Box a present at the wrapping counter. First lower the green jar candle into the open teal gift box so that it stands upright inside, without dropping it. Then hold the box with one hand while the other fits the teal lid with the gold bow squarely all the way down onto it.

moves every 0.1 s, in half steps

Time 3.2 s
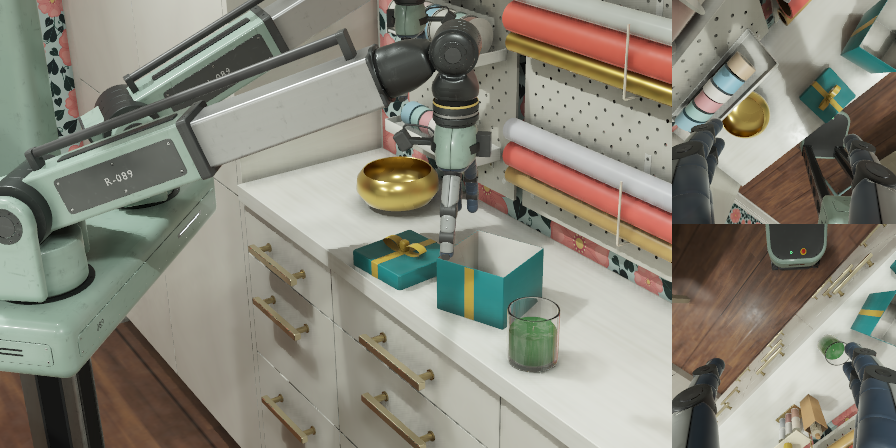C525 R534659592500600500526500597126t500425646i512574647m488574647e511606596 L529657747500600500474500403126t500575645i512426647m488426647e508606739

R500498500t500501500i500499500m500499500 L498498499
R505506506502510501500t500512500i500488500m500488500
R516516516506524502500
R525526523510538503500t500510499i500490499m500490499 L500498500
R531530529512546504500t500507499i500497499m500497499
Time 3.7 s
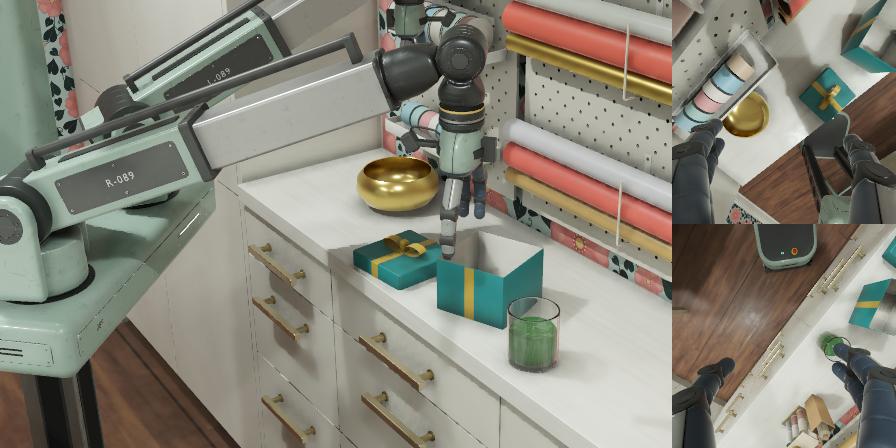C525 R536661594499600502535498594107t500437646i512561647m488561647e513608597 L529657747500600500474500403126t500575645i512426647m488426647e507606739

R532532530514548505500i500496500m500496500
R534534532514550505500t500498501
R534534532514550505500t500508502i500488501m500488501
R534534532514550505500t500500501i500498500m500498500
R534536532514550505500t500512501i500491501m500491501
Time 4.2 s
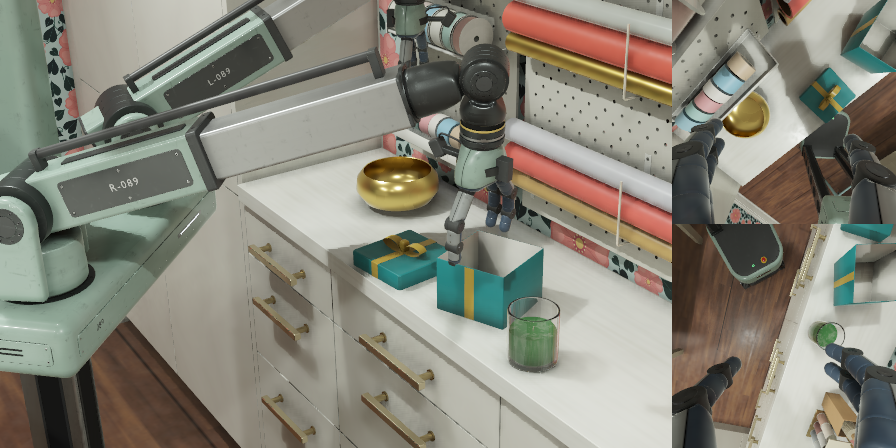C525 R543668601498599512566492574093t500443647i512553647m488553647e520614597 L529657747500600500474500403126t500575645i512426647m488426647e508606739

R532534530514550505500t500498498i500504499m500504499
R531534532513550502500
R531534532514550500500
R531532532514550498500t500498500
R531534532514550500500i500501500m500501500
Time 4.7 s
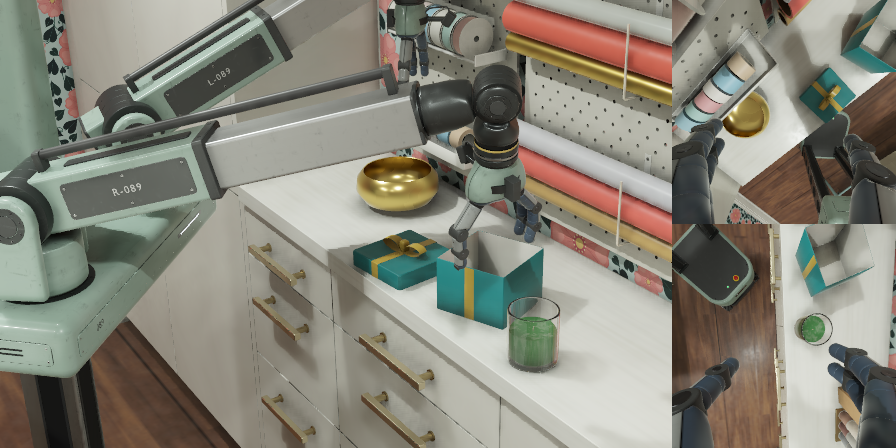C525 R549675607503598521587487547097t500442645i512556646m488556646e524620598 L529657747500600500474500403126t500575645i512426647m488426647e508606739

R531534532514550500500
R531534532515550503500
R532534530515550503500
R532534530515550503500
R529536531515550503500
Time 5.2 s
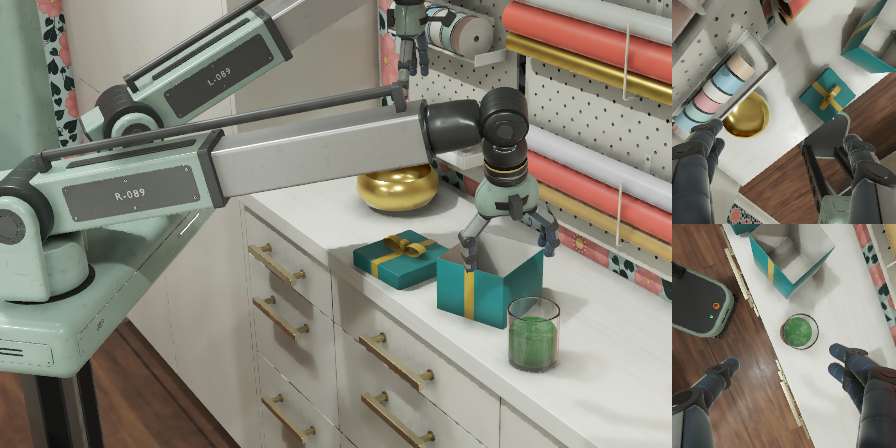C525 R555681613508596528597486518098t500442646i512557646m488557646e526628600 L529657747500600500474500403126t500575645i512426647m488426647e508606739

R529536531515550503500
R529538531515550503500
R528538530515550503500
R529540528515548506500
R526542529516548509500
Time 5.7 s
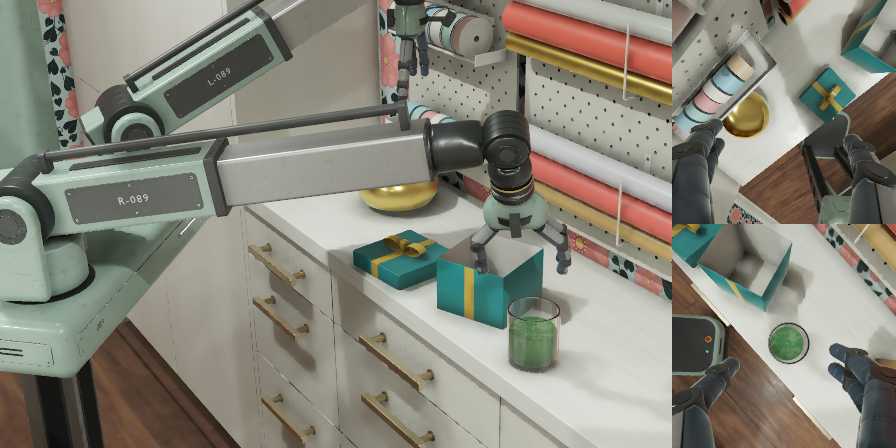C525 R561689619516593533598489484098t500442646i512557646m488557646e527635602 L529657747500600500474500403126t500575645i512426647m488426647e508606739

R526546526516548509500
R523548524514550508500
R518550520514550508500
R514552515514550505500
R509544509512540504500
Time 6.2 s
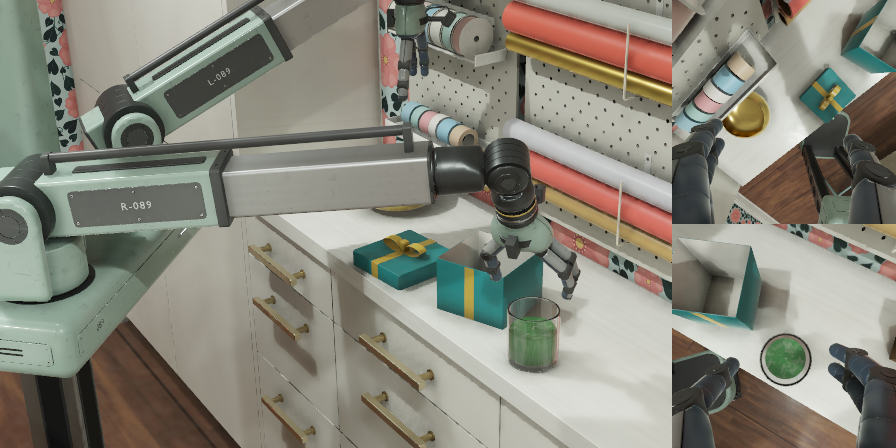C525 R566699624523590536586498449098t500442646i512557646m488557646e528645605 L529657747500600500474500403126t500575645i512426647m488426647e508606739

R504528505506526502500
hold
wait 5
R500498497
hold
hold
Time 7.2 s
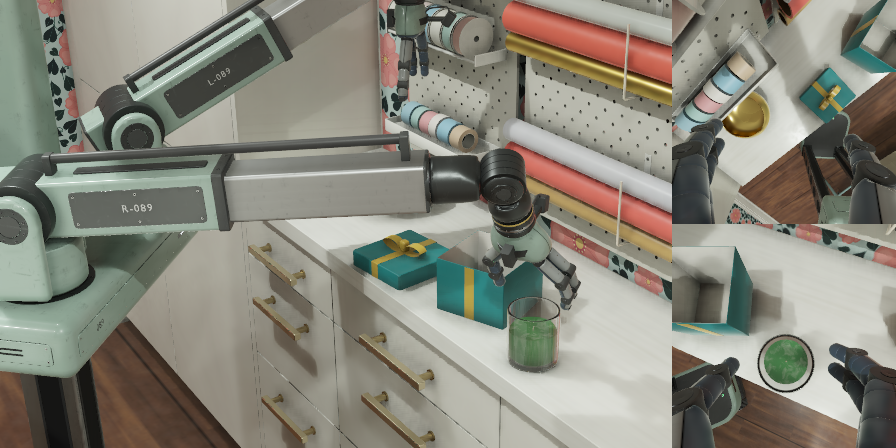C525 R567702624525590536582500442098t500442646i512557646m488557646e526648606 L529657747500600500474500403126t500575645i512426647m488426647e508606739

R498496499
hold
hold
hold
R500502500t500502500i500498500m500498500 L500500497t500499500i500501500m500501500
R501522498t500504500i500497500m500497500 L497506490501504496500t500488500i500512500m500512500
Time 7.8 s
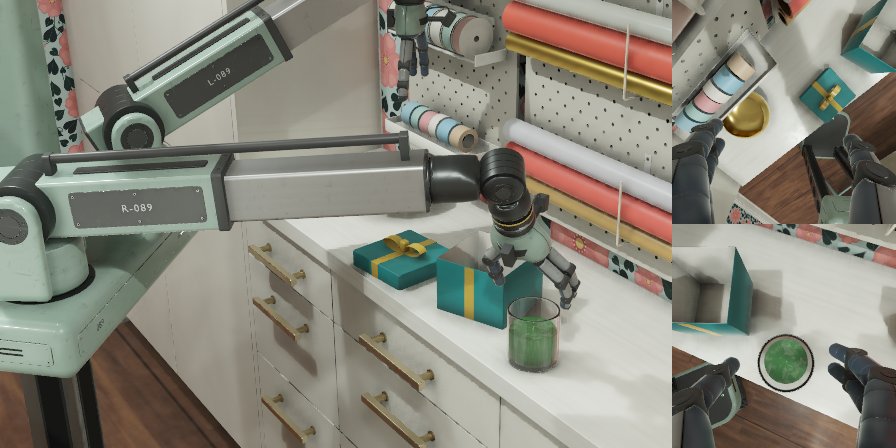C525 R566702624525590536582500442096t500443646i512556646m488556646e526648606 L529657747500600500474500403126t500574646i512427647m488427647e508606739

R501544498t500508501i500494501m500494501 L494516484503508492500i500512500m500512500
R501560498t500502500i500497500m500497500 L493526475502512494500t500489500i500511500m500511500
R501564498t500506500i500494500m500494500 L493536468501514498500t500493500i500511500m500511500
R501560498t500500499 L494542464499516504500t500494500i500511500m500511500
R500550500t500501499i500495500m500495500 L493548458498518506500t500495500i500511500m500511500
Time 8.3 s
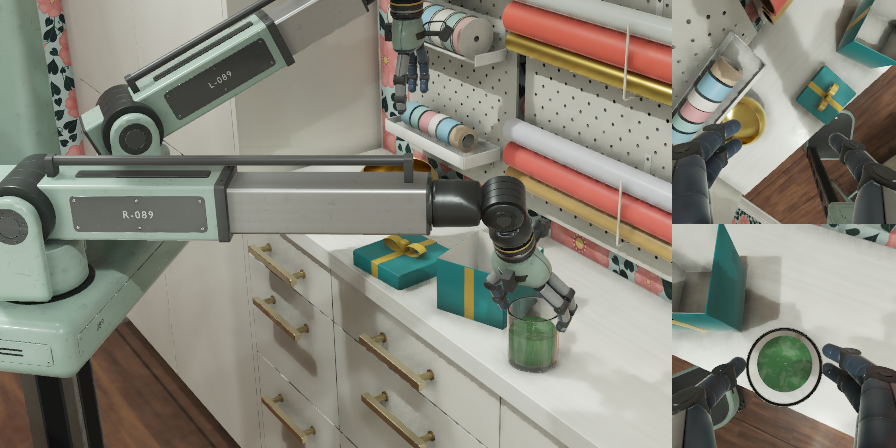C525 R567713624525590536582500442083t500449646i512549646m488549646e527657605 L528663742502600501466501406094t500558646i512447647m488447647e505611735

R500532500t500501500i500495500m500495500 L491552454499522504500t500494500i500511500m500511500
R498516499t500503500i500495500m500495500 L491556451499522502500t500493500i500511500m500511500
Rt500504500i500495500m500495500 L489558450500524500500t500492500i500511500m500511500
Rt500504500i500495500m500495500 L489558450500524500500t500491500i500512500m500512500
Rt500504500i500499500m500500501 L489558450500524500500t500491500i500512500m500512500
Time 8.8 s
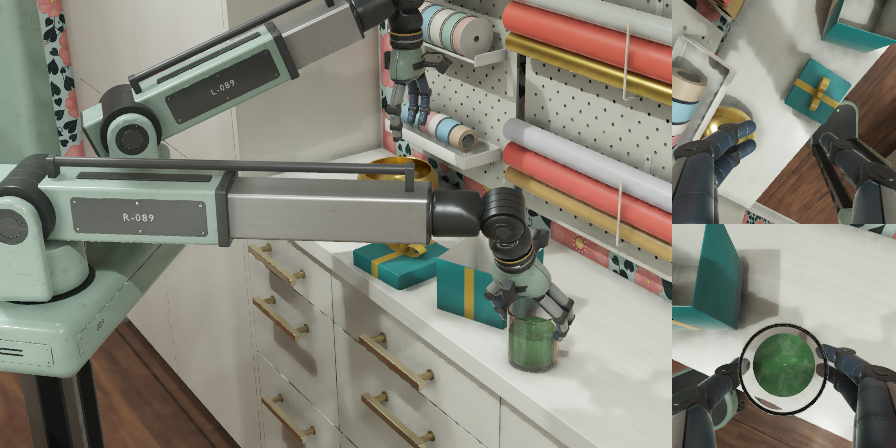C525 R567716624525590536582500442075t500452645i512544647m488544647e527660605 L527674732500600500452500412067t500547646i512463647m488463647e503620728

Rt500501500i500499500m500499500 L489558450500524500500t500491500i500512500m500512500
Rt500511499i500490499m500490499 L489558450500522500500t500492500i500505500m500505500
Rt500522498i500481498m500481498 L489558450500524500500t500489499i500505499m500505499
Rt500528496i500477497m500476497 L489558450500524500500t500488499
R500496500 L491560451500524500500t500499500i500502500m500502500
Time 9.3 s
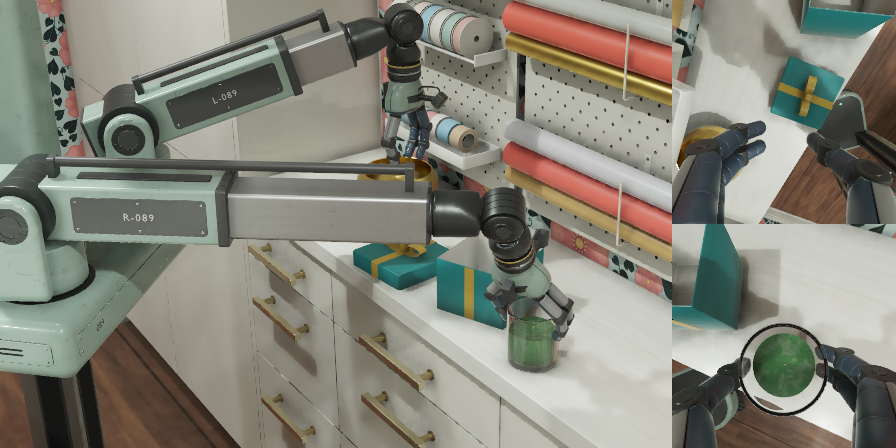C525 R567716624525590536582500442071t500454645i512542646m488543646e526660605 L525686723500600500439500421042t500532645i512473646m488473646e501630720

R500478500t500530494i500476496m500475496 L491560451500522500500t500494499i500507499m500507499
R499454502500502500500 L491562454500522500500t500495500i500501500m500501500
R498420506501514498500 L491560457498522499500t500491498i500504499m500504499
R495394514501526498500 L491560461498522499500t500497500i500498500m500498500
R492380529500540500500 L490556466498522499500
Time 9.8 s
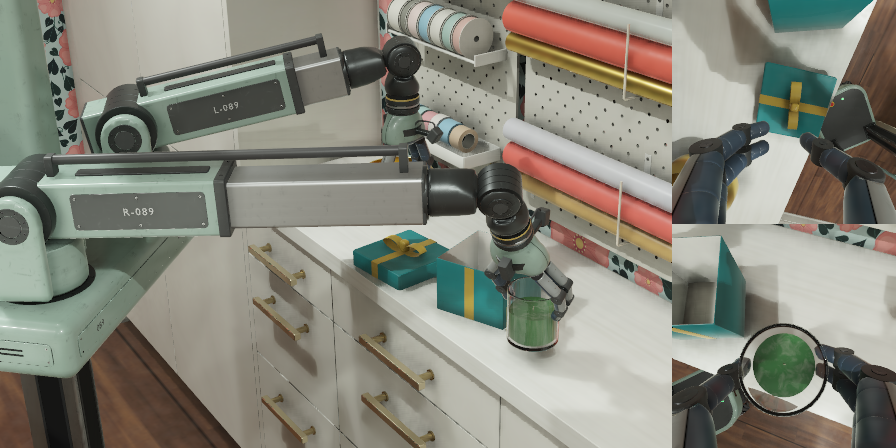C525 R567705625528590534577500436071t500455645i512542646m488543646e525653607 L523698715500600500428500431033t500526645i512476646m488476646e499640713

R489376543500548500500 L492554470500520500500
R486388568500552500500 L493550475500518500500
R480404589500552500500 L496546482500516500500i500499501m500499501
R478430610500552500500 L495542487500514500500
R476454623500554500500 L497538490500512500500
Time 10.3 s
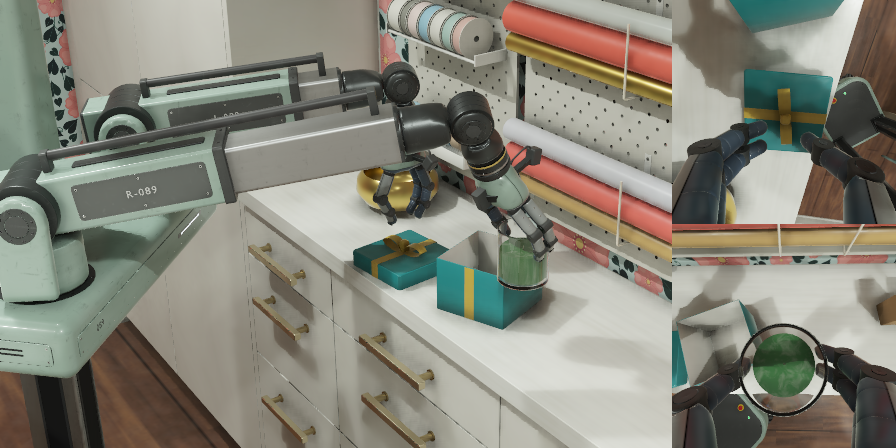C525 R564687640537590522551500414071t500455645i512542646m488543646e517636623 L522708710500600500420500440036t500527645i512474647m488474647e497648709

R476474630501554498500
R476486633501554498500 L500514497
R476492630501552498500
R477498621501548498500
R481508602500536500500
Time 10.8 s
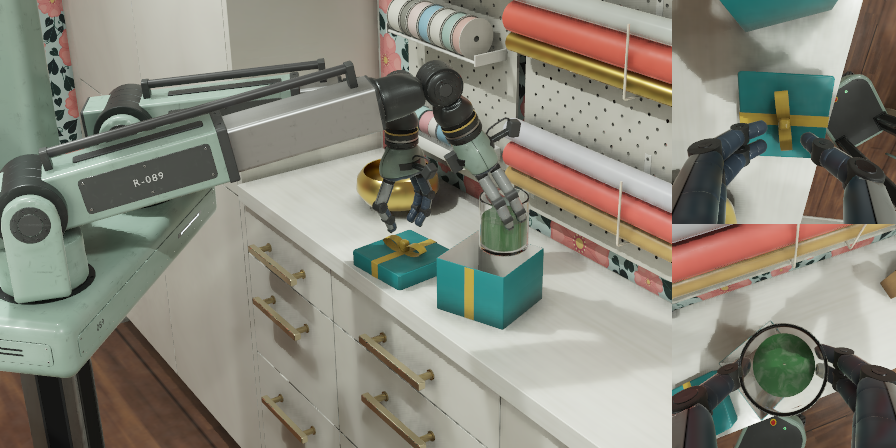C525 R560685664543590508519500402071t500455645i512542646m488543646e510634651 L522711710500600500419500442036t500527645i512474647m488474647e497651709

R485516580500524500500
R488514551
hold
hold
hold
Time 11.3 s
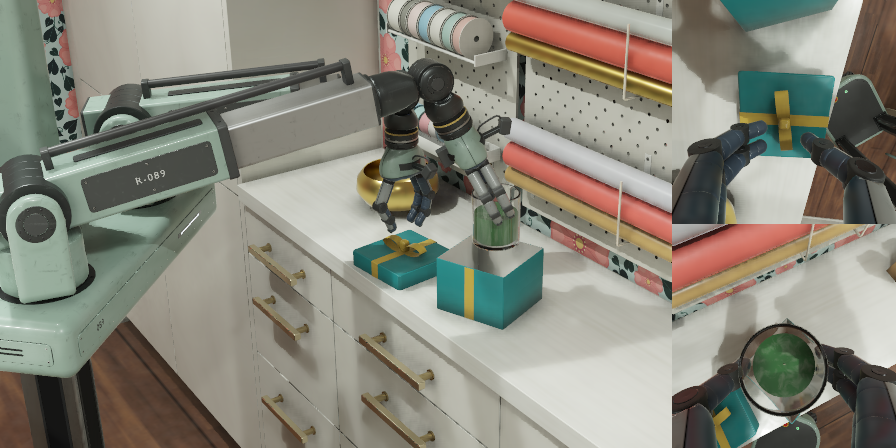C525 R558688673544590504511500401071t500455645i512542646m488543646e508636662 L522711710500600500419500442036t500527645i512474647m488474647e497651709

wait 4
L497496498
R498496499500502500500
hold
hold
hold
R500518497 L500516497i500501500m500501500
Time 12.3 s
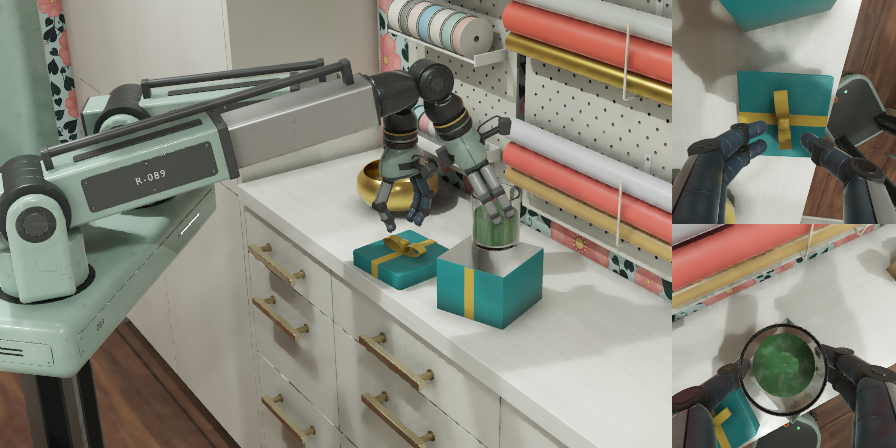C525 R558688673543590504510500401071t500455645i512542646m488543646e508637663 L522711710500600500419500442036t500527645i512474647m488474647e497651709

R498540496 L501534496t500497499i500504499m500504499
R498566496 L501548496t500500501i500501500m500501500
R498578496 L501550496t500495499i500504499m500504499
R498582499 L500544497t500497501i500504500m500504500
R498578499 L498534499t500496500i500505500m500505500
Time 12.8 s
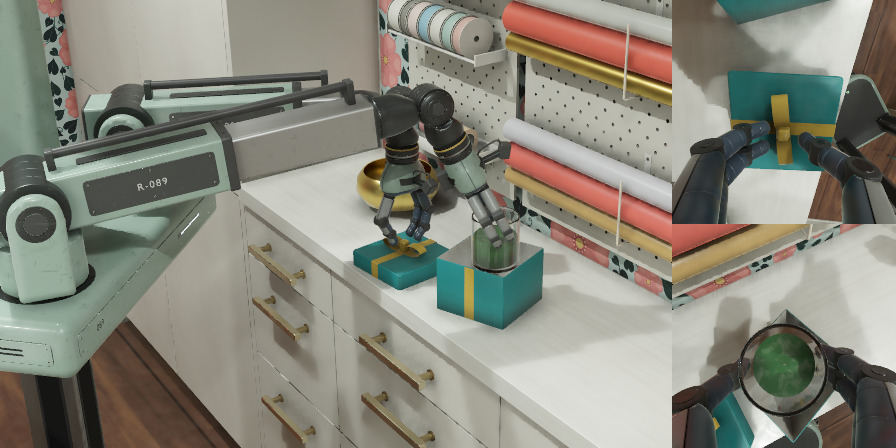C525 R559700672543590504510500401071t500455645i512542646m488543646e508647662 L522719709500600500419500442028t500523645i512478646m488478646e497657708

R498570499 L498520499t500496500i500504500m500504500
R498560499 Lt500495500i500504500m500504500
R498548499 Li500504500m500504500
R498540499 Lt500496500i500504500m500504500
R498528499 Lt500496500i500505500m500504500
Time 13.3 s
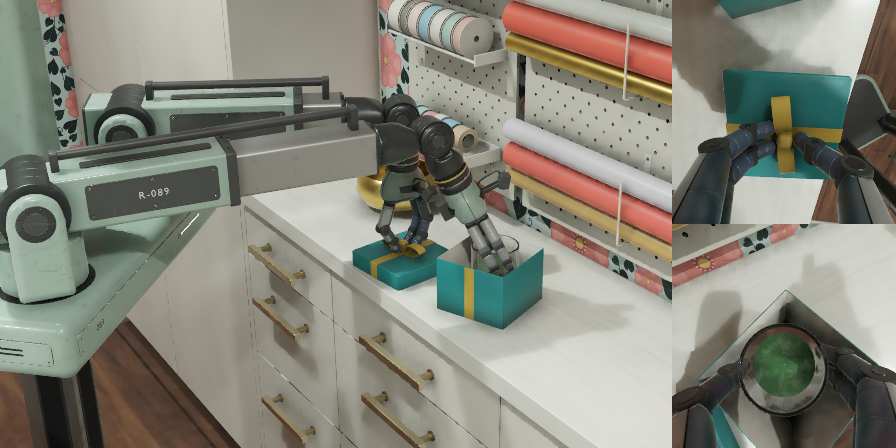C525 R559712672544590504510500401071t500455645i512542646m488543646e508657662 L522721709500600500419500442018t500518645i512483647m488484646e497659708

R498522499t500522497i500482498m500481498 Lt500501500i500499500m500504500
R498512499t500508500i500494500m500494500 Lt500501500i500499500m500504500
Rt500499500i500501500m500501500 Lt500498499i500502499m500501500
Rt500497500i500503500m500503500 Lt500487495i500510497m500507497
Rt500495500i500505500m500505500 Lt500478491i500517494m500514494
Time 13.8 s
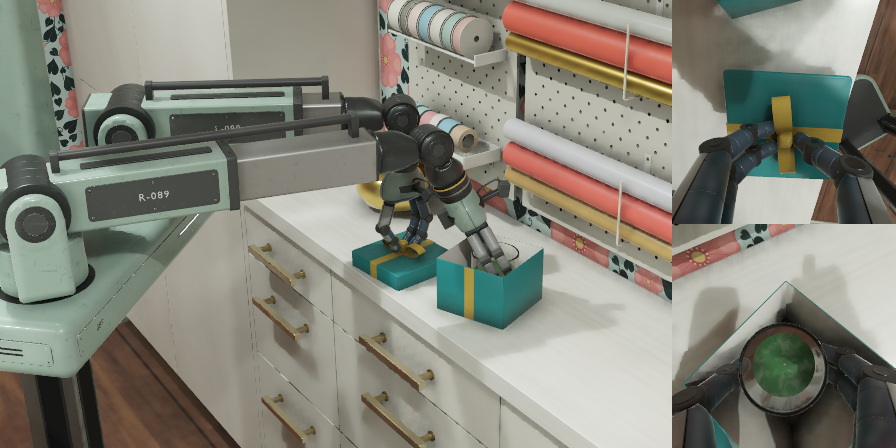C525 R559715672544590504510500401075t500452645i512544647m488545647e508659662 L522721709500600500419500442015t500517645i512484646m488487646e497659708

Rt500494500i500508500m500507500 Lt500474487i500521491m500519491
Rt500496500m500505500
Rt500499500i500503500 Lm500519491
hold
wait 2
R498478499 L500484503
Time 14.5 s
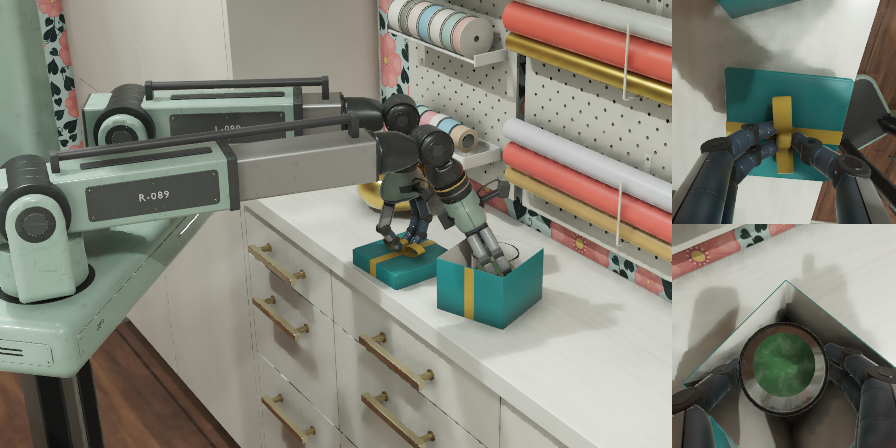C525 R558715672544590504510500401086t500448645i512551647m488551647e508660662 L522721709500600500419500442012t500515645i512485646m488487646e497659708

R498454499501498498500 L501468506
R495432494505492493500 L502446511
R488422486508482489500t500495500i500505500m500505500 L502426511500496500500
R474430471510472483500t500483500i500516500m500517500 L509408509500492500500
R460444456511466478500t500478500i500519501m500519501 L516396502500488500500
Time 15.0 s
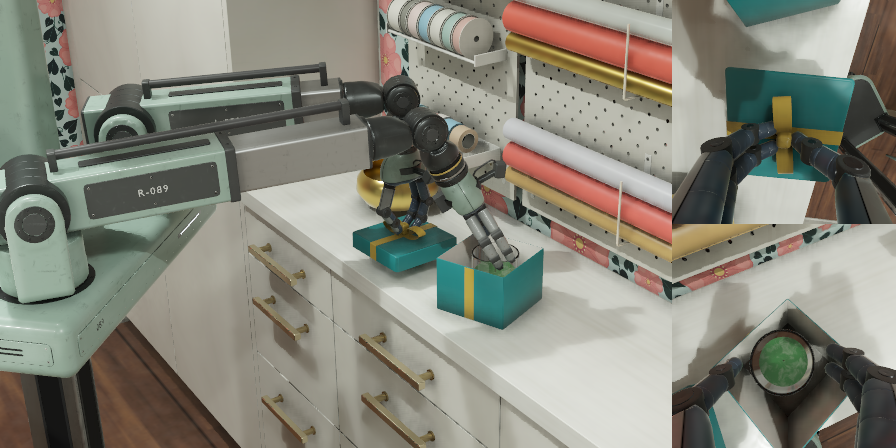C525 R557704671547588510518502402098t500442646i512557647m488557647e504652658 L523712711500600500420500441012t500515645i512485646m488487646e498652710

R449466441512462477500t500482499 L529394484500484500500
R442480436513462475500t500492499i500509499m500509499 L542398466500484500500
R440492433513460475500t500498500m500504499 L554416442500484500500
R440502430514462473500 L562434427500484500500
R443516432516460474500 L567458413500484500500
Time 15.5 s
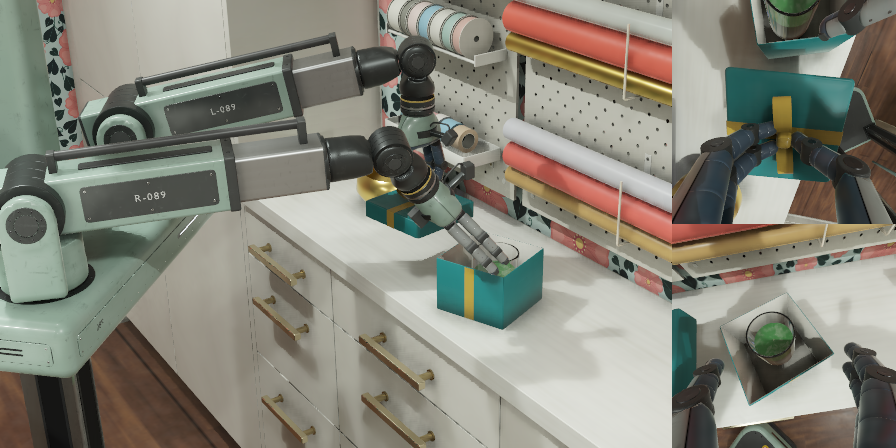C525 R548700661555579528540505409126t500425645i512573647m488573647e488653638 L529695706500600500425500433012t500515645i512485646m488487646e506637704

R449532437516460474500 L570474405500482500500
R463550449513460475500 L573488402500482500500
R475568463513460475500 L572494399500482500500
R492578477513462475500 L570498402500484500500
R502584487513462475500 L566500407500486500500
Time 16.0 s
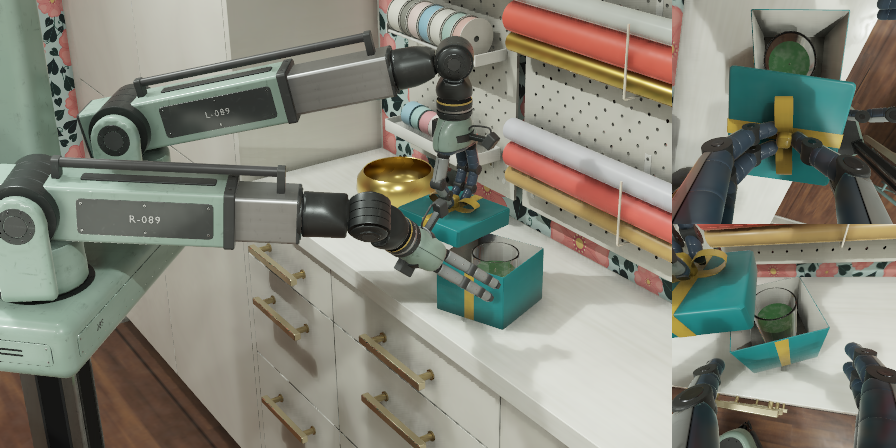C525 R540710651556564552566504425126t500425646i512574646m488574647e480668620 L544691686500600501435500424012t500515645i512485646m488487646e520634689

R509578494511468478500 L559502417498486499500
R511570498510474483500 L554506428500488497500
R508546499505484489500 L545512441
R504526501 L538516454
R500508500 L524514470500498500500
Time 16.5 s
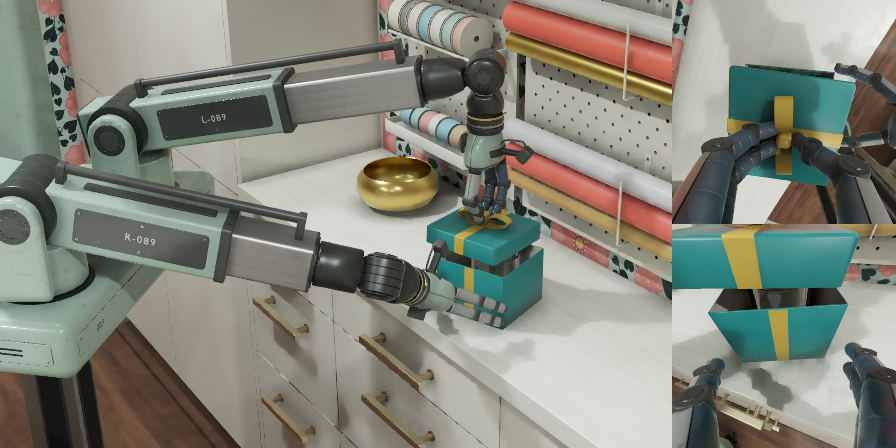C525 R541722651553555565577500436126t500425646i512574646m488574647e485682614 L555693672500600501440501420012t500515645i512485646m488487646e530635677

L513508485t500476488m500520490
hold
hold
hold
hold
Rt500495497i500505498m500505498
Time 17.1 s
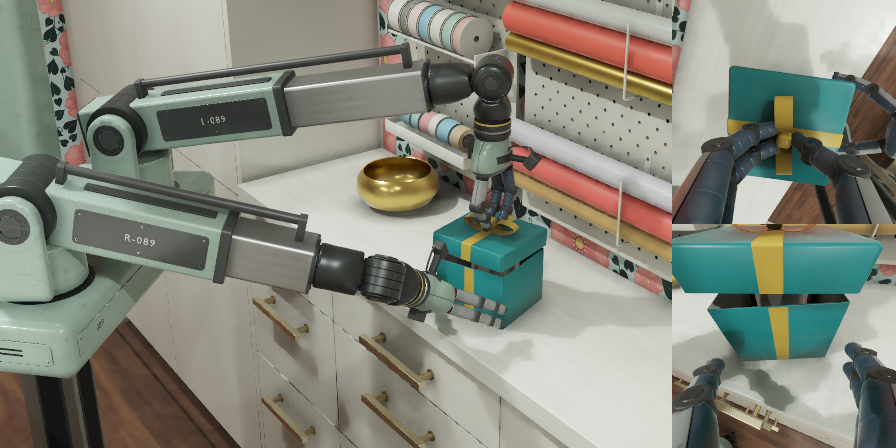C525 R541722651553555565577500437126t500425646i512574646m488574647e485682614 L557694670500600501440501420012t500515645i512485646m488487646e532637675

Rt500486492i500515493m500514493
Rt500478485i500523487m500523487
Rt500478483i500523485m500523485
Rt500485487i500515488m500516488
Rt500493493
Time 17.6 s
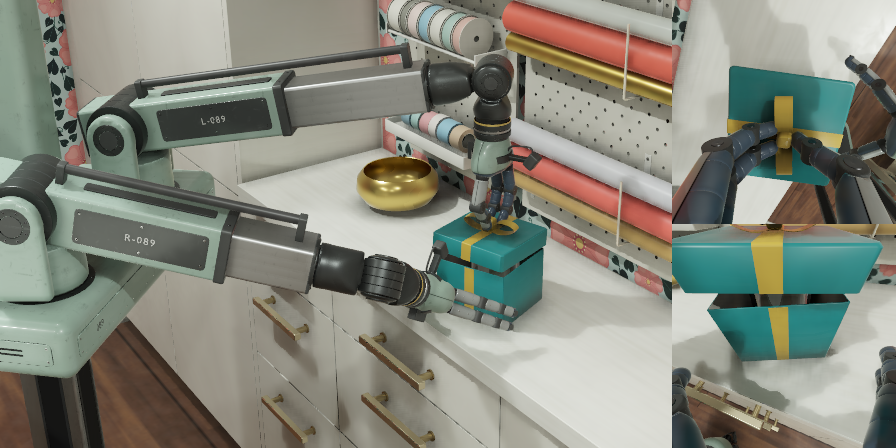C525 R541722651553555565577500437126t500399627i512600631m488600631e485682614 L557694671500600501440501420012t500515645i512485646m488487646e532636676

hold
hold
R507504510t500506505i500493504m500493504
R515508520t500512510i500487508m500487508
R523512529t500512510i500487509m500488508
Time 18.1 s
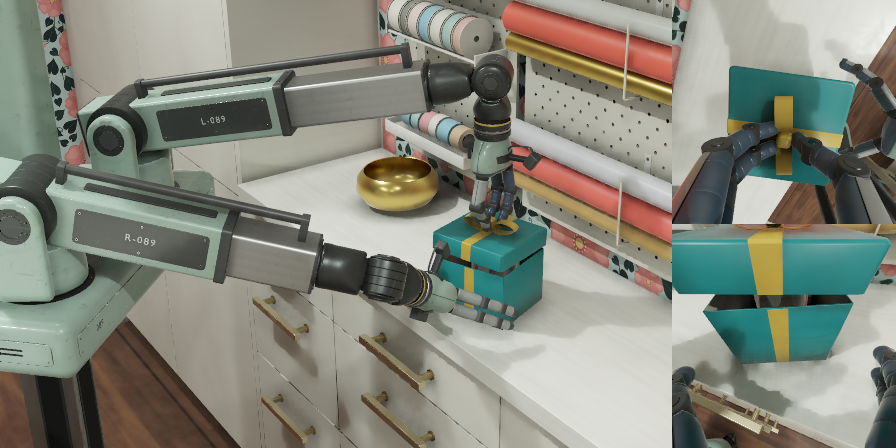C525 R543723653553555565577500437126t500406632i512592635m488593634e486683614 L557694671500600501440501420012t500515645i512485646m488487646e532636676

R526512533t500512509i500488508m500489507
R523512529t500512508i500487508m500489507
R520510524t500512508i500487508m500486509
R513506517t500510506i500488505m500488507
Rt500510504i500489503m500488504
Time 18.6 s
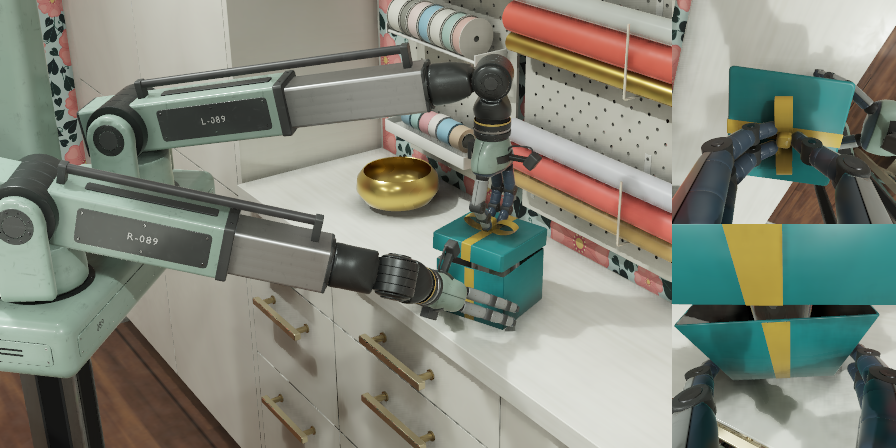C525 R547725658553555565577500437126t500422644i512574646m488576645e490685619 L557694671500600501440501420012t500515645i512485646m488487646e532636676

Rt500509502i500490501m500487502
Rt500500499i500487501m500488501
Rt500495498i500498501m500497501
Rt500500501i500498502
Rt500506503i500497502m500498502
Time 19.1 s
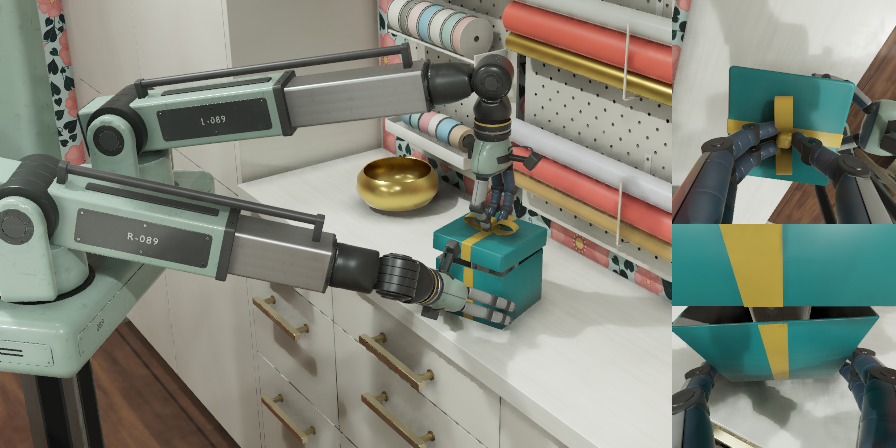C525 R547725658553555565577500437126t500422643i512568647m488568647e490685619 L557694671500600501440501420012t500515645i512485646m488487646e532636676

Rt500505503i500494502m500496502
Rt500508504i500490501m500491501
hold
Ri500492501
Rm500494501
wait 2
L497500500500498497500
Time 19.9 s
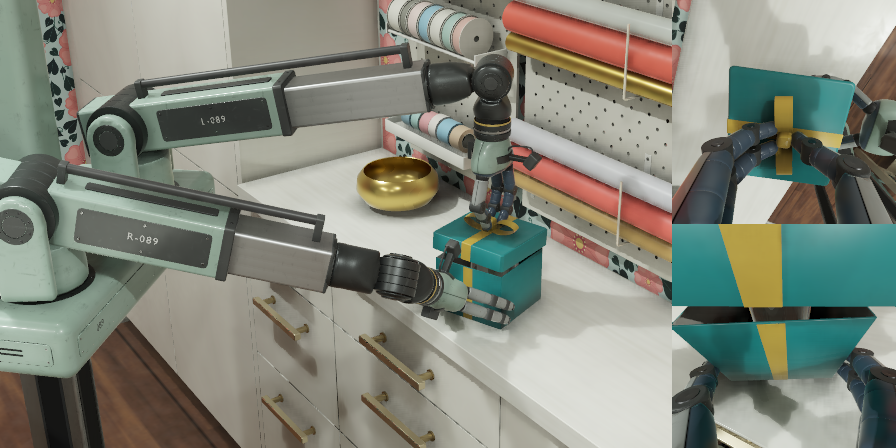C525 R547725658553555565578500437126t500422644i512566647m488566647e490685619 L557694671500600501440501420012t500515645i512485646m488487646e532636676

L496504502499496494500
L495506504499494492500
L495510504
L498512503
L499512502
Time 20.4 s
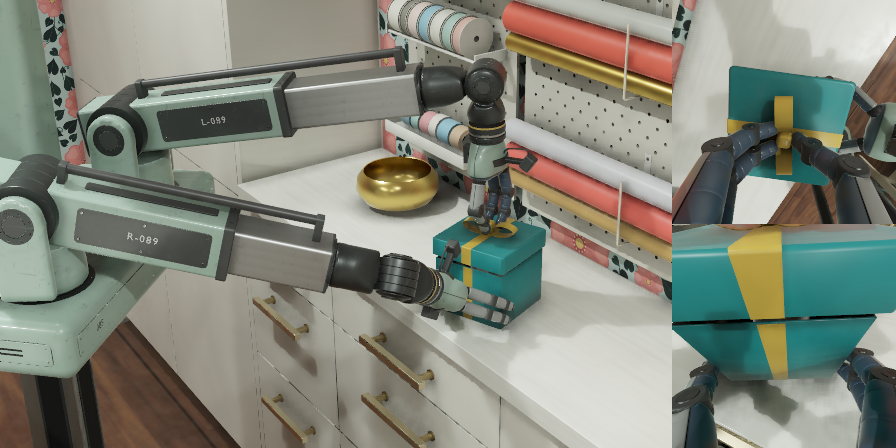C525 R547725658553555565578500437126t500422644i512566647m488566647e490685619 L556696671504600500443502418012t500515645i512485646m488487646e530638676

L500512500
L500512500
L498512499
L498514499
L498514499
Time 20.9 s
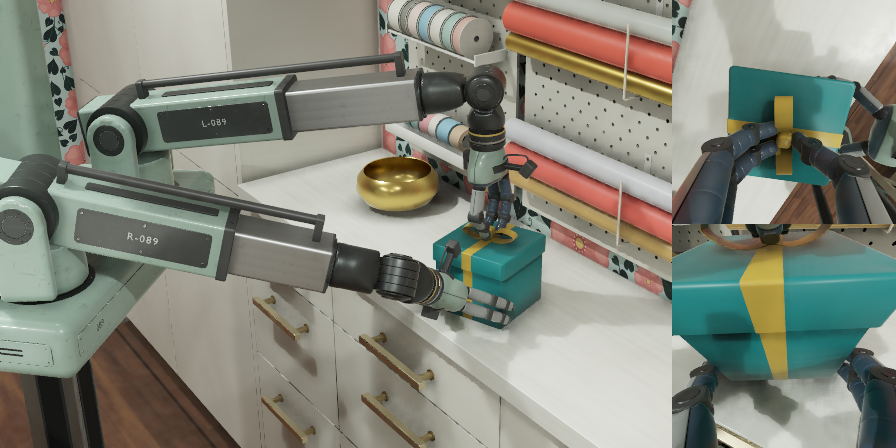C525 R547725658553555565578500437126t500422644i512566647m488566647e490685619 L556699671504600500443502418012t500515645i512485646m488487646e529640676

L500514500
L499512502
Rt500507502 L499512502
L499512502
L500512500
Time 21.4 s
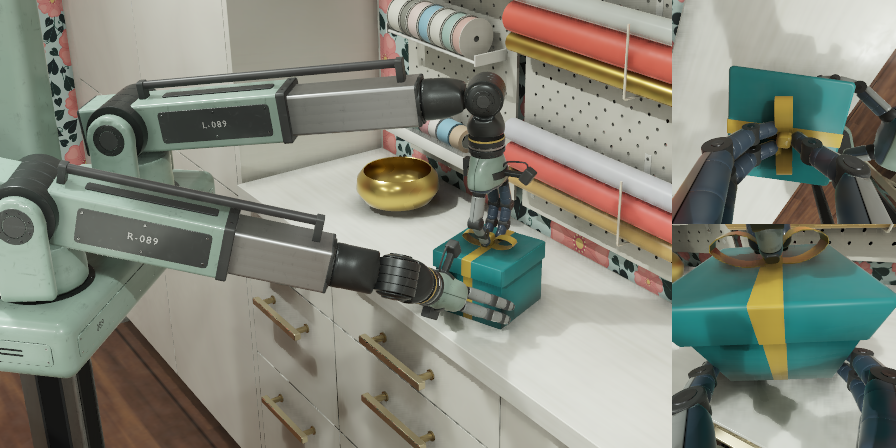C525 R547725658553555565577500437126t500422644i512566647m488566647e490685619 L556701671504600500443502418012t500515645i512485646m488487646e529643677

L498512499
L498512499t500477489i500520491m500521490
L498514499
L500514500
L500512500
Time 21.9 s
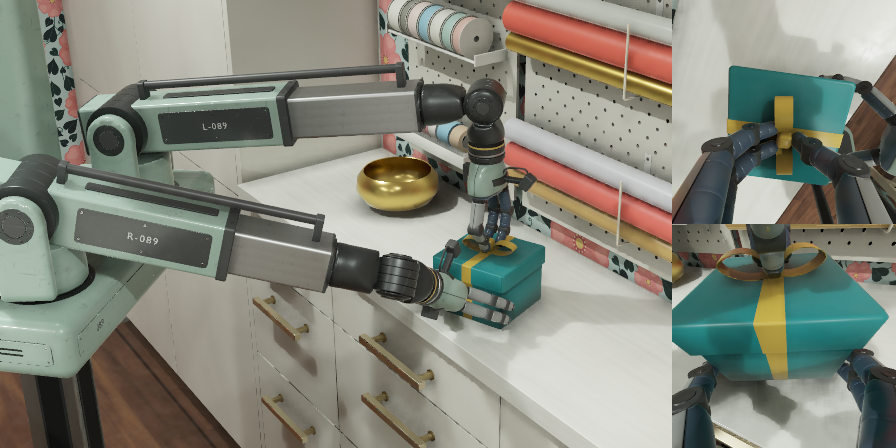C525 R547725658553555565577500437126t500422644i512566647m488566647e490685619 L556704671504600500443502418012t500515645i512485646m488487646e529645676

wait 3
Rt500505502i500494501m500495501 L500504500t500482492i500515494m500516493
Rt500502501i500498501m500498501 L500502500t500494498i500505498m500506498
Rt500499500i500501500m500501500 L500500500t500501500i500499500m500499500
Rt500497499i500503500m500503500 L498498499t500503500i500497500m500497500
Rt500496498i500505500m500505500 L498496499t500505500i500495500m500495500
R497496498t500500501i500505500m500505500 L498490499t500502500i500498500m500497500
